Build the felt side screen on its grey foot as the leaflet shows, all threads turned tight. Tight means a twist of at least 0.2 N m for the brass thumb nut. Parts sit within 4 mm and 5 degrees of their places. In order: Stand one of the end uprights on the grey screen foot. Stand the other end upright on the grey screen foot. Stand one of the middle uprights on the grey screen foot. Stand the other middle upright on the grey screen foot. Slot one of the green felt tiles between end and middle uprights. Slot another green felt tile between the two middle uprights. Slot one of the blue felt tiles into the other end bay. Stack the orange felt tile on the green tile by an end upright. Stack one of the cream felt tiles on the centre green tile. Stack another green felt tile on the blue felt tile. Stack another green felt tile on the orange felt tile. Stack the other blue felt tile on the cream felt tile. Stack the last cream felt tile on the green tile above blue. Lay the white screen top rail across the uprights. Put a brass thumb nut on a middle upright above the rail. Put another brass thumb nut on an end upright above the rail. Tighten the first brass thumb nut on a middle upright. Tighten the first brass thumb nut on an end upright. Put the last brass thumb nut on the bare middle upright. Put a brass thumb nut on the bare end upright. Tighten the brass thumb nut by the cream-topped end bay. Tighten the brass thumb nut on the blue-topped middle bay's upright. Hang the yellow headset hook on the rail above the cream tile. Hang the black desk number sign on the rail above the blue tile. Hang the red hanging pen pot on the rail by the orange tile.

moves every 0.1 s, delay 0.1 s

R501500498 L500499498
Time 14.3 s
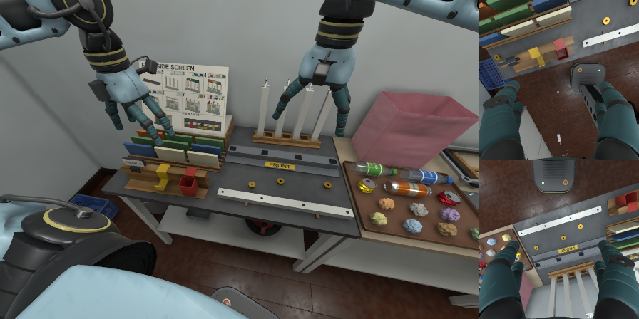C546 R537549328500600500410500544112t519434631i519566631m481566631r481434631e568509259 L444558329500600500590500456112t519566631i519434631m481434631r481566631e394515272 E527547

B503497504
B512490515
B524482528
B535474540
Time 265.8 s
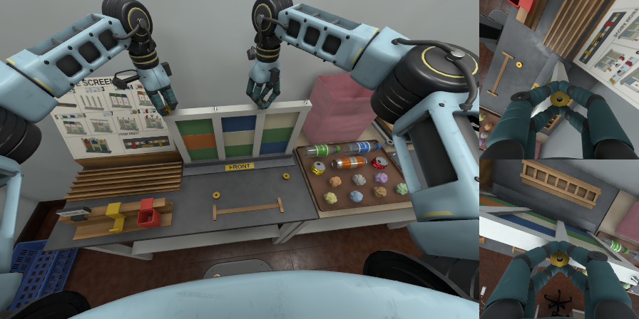C554 R517582365500600500596500528000t519494630i519506630m481507630r481494629e569534308 L443582355500600500454500589000t520504630i519495630m481497629r481503629e410540287 E494555

R500498498500578500500 L501498498501578500500t499492496
R500498498500578499500 L501498498500578500500r500488494
R500498497500578500500 L501498498500578500500
R501498497500578500500e497495499 L500498498500579500500
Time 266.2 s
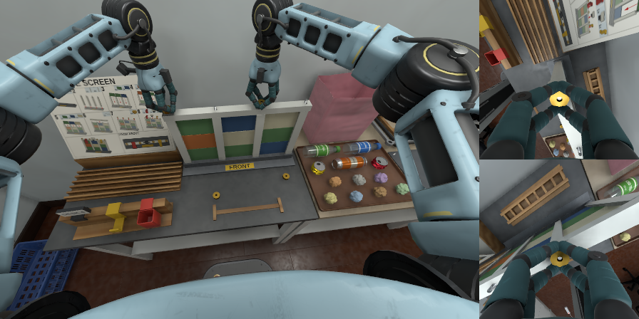C554 R517582365500600500582500443000t519494630i519506630m481507629r481494629e569533307 L443582355500600500540500592000t520504630i519495630m481497629r481503629e410540287 E494555

R501498497500578500500 L500498497500579500500
R501498498500578500500 L500498497500579500500
R500498498500578500500 L500498498500578500500
R500498498500578500500 L500498498500578500500
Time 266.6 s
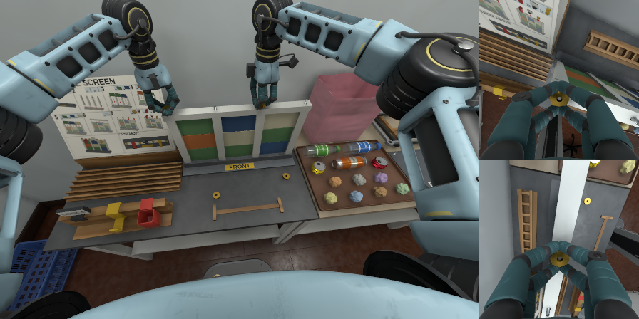C554 R517582364500600500507500400000t519494630i519506630m481507629r481494629e569531307 L443582355500600500597500525000t520504630i519495630m481497629r481503629e410540287 E494555

R501498498500578500500 L501498498500578500500
R501498498500578500500 L501498498500578500500
R500498498500577500500e494494499 L501498498500578500500
R500498498500577500500 L500498498500579500500
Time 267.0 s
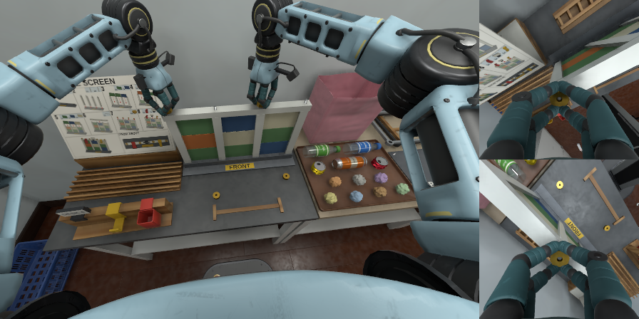C554 R517582364500600500427500432000t519494630i519506630m481507629r481494629e568530307 L443582355500600500581500441000t520504630i519495630m481496629r481503629e410540287 E494555

R500498498500578500500 L500498498500579500500
R500498498500578500500 L500498498500579500500
R501498497500574500500 L501498498500574500500
R501498498501553500500 L501498497500553500500
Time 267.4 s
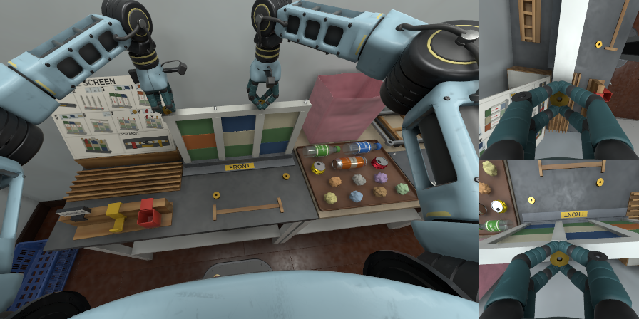C554 R517582365500600499401500513000t519494630i519506630m481507629r481494629e567528306 L443582355500600500504500400000t520504630i519495630m481496629r481503629e410541287 E494555

R501498498501530500500 L501498497500529500500
hold
Rt500505498i500492496m500493497r500506497 L500498498
hold
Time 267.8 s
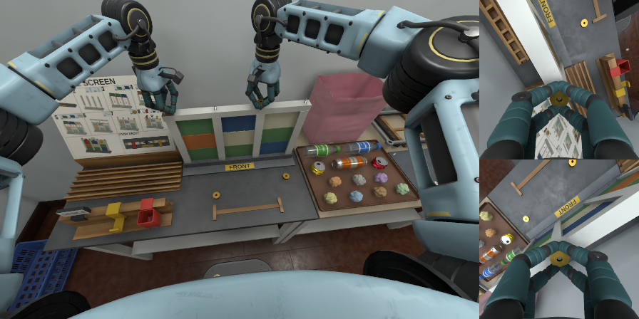C554 R517582365500600500412500548000t519494630i519506630m481507629r481494629e568527306 L443582355500600500469500405000t520504630i519495630m481496629r481503629e410541287 E494555

hold
Rr500507497
Rt500504499i500493497m500494498r500505498 Lt499494497i500512494m500508496r500491495
Rt500498500i500500499m500500499r500499499 Lt499501499i500503498m500500499r500500499
Rt500492501i500508501m500507501r500492501 Lt499510501i500492501m500490502r500510502
Rt500490501i500510501m500509501r500490501 Lt499512501i500488501m500487502r500513502
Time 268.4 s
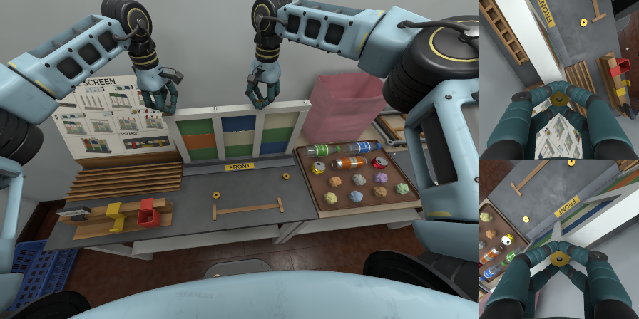C554 R517582365500600500412500548000t519493630i519507630m481508630r481493630e568527306 L443582355500600500469500405000t519505630i519495630m481496629r481505629e410541287 E494555

Rt500491501i500511501m500510502r500490502 Lt499512501i500487501m500486502r500513502
Rm500507501r500494501 Lt499509501m500492501r500511501
Rt500498500i500503500m500503500r500498500 Lt500503500i500497500m500497500r500504500
Lt500499500r500500499
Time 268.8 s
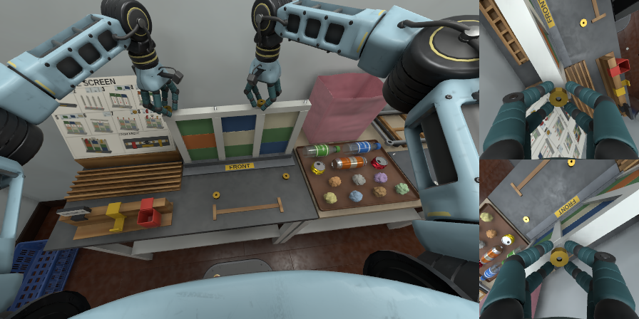C554 R517582365500600500412500548018t519483631i519517631m481517631r481483631e567527306 L443582356500600501469500405020t518519631i519482631m481483631r481518631e410541287 E494555

R500499498500486500500i500499500m500499500 L501500499500487500500m500501500r500498500
R500499498500463500500 L501499498500464500500
R501499498500441500500 L500499498500442500500
R501500498500429500500 L500499498500429500500
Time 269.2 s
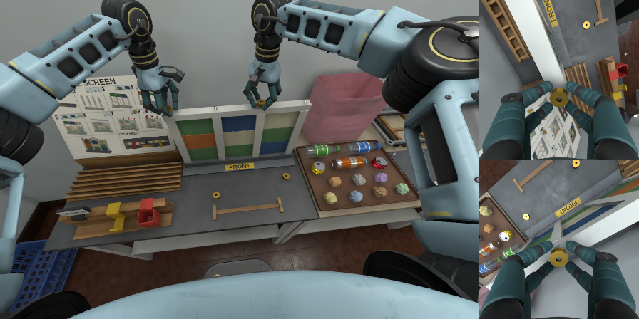C554 R517582365500600500404500526018t519483631i519517631m481517631r481483631e568528307 L443582356500600500491500400018t518517631i519483631m481483631r481517631e410541287 E494555

R501500499500424500500 L500500499500424500500
R500500498500423500500 L501500499500422500500
R500500499500422500500 L501500498500422500500e502496500
R500499498500422500500 L500499498501422500500
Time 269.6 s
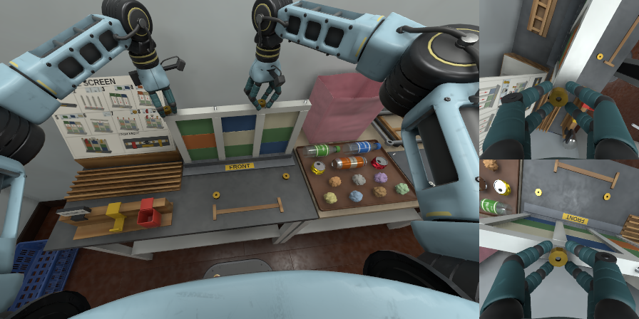C554 R517582365500600500417500444018t519483631i519517631m481517631r481483631e568530307 L443582356500600500569500428018t518517631i519483631m481484631r481517631e410540287 E494555

R500499498500422500500 L500499498501422500500
R501499498500422500500 L500499498501422500500
R501500498500422500500e497502501 L500499499500422500500
R501500499501422500500 L500499499500422500500
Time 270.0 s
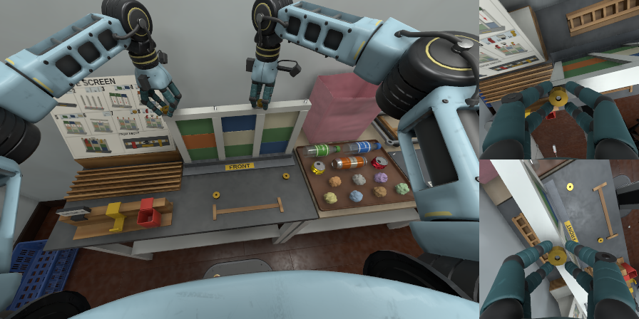C554 R517582365500600499491499400018t519483631i519517631m481517631r481483631e568532308 L443582355500600500600500509018t518517631i519483631m481484631r481517631e410539287 E494555

R500499499501422500500 L501499499500422500500
R500499499501422500500 L501499498501422500500
R500499498500423500500 L501500498501421500500
R500500498500423500500 L500500498500421500500
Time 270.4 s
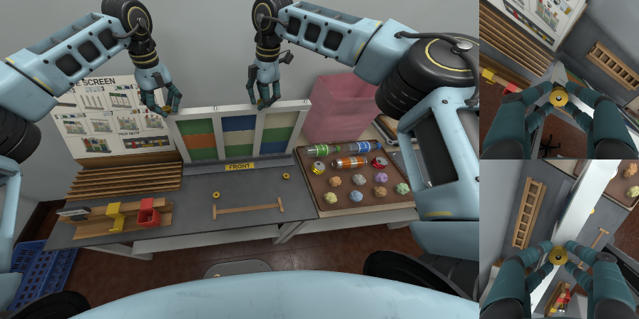C554 R517582365500600500572500431018t519483631i519517631m481517631r481483631e568532308 L443582355500600500556500583018t518517631i519483631m481484631r481517631e410539287 E494555

R501500498500422500500 L500500499500422500500
R501500499500422500500 L500499499500422500500
R501499499500422500500 L500499499500422500500
R501499499500422500500 L500499498500422500500
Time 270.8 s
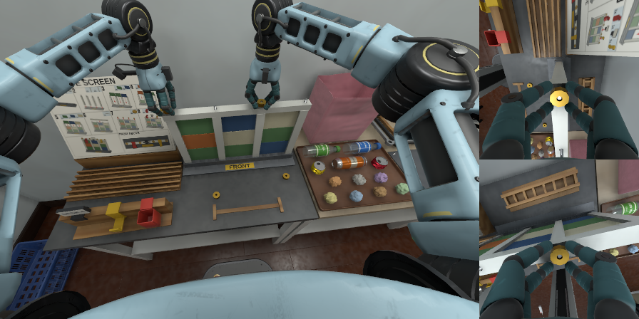C554 R517582365500600500599500512018t519483631i519517631m481517631r481483631e568534308 L443582356500600500470500595018t518517631i519483631m481484631r481517631e410539287 E494555

R500499498500422500500 L500499498500422500500
R500500498500422500500 L500499498501422500500
R500499498500422500500 L501500498501422500500
R501500498500422500500 L501500499500422500500
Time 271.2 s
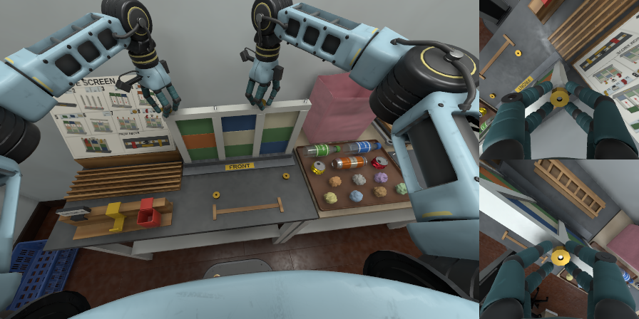C554 R517582365500600500553500585018t519483631i519517631m481517631r481483631e569535308 L443582355500600500407499536018t518517631i519483631m481484631r481517631e410539287 E494555

R501499499500422500500e498500500 L501500499500422500500
R501500499500423500500 L500499499500422500500
R501499499500436500500t500505500i500496500m500495500r500504500 L500499498501435500500t500495500i500505500m500504500r500495500
R500499498500459500500 L500499498501459500500
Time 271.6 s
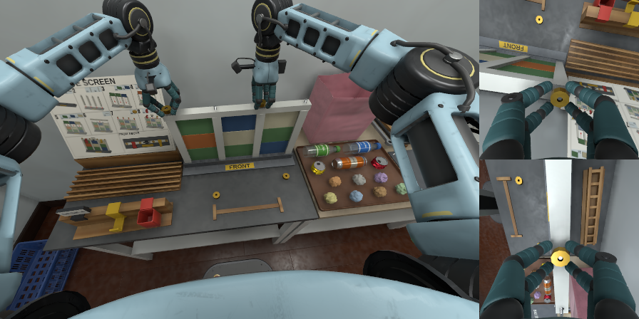C554 R517582365500600500468500595018t519483631i519517631m481517631r481483631e569535308 L443582356499600500413499451017t518517631i519483631m481484631r481517631e410539287 E494555

Rt500505500i500496500m500495500 Lm500505500r500494500
Rt500505500i500496500m500495500r500504500 L500499498500493499500t500495500i500505500m500505500r500494500
Rt500505500i500496500m500501500r500504500 Lt500495500i500505500m500505500r500494500
Rt500505500i500496500 Li500505500m500505500r500499499
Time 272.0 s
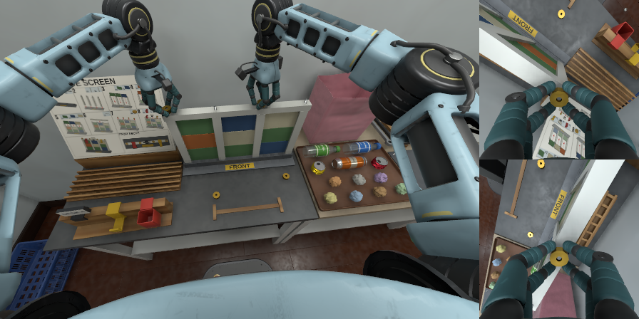C554 R517582365500600500445500583007t519489631i519512631m481511631r481488631e569535308 L443582355500600500429500430006t518511631i519488631m481489631r481511632e410539287 E494555

Rt500505500i500496500r500499500 Lt500495500i500501500m500499500r500500499
Rt500504500i500495500 Lt500497499i500505498m500506498r500492497
Rt500502499i500496498m500494498r500504499 Lt500494497i500511495m500511495r500485494
Rt500505497i500492496m500489496r500510497 Li500512494m500513494
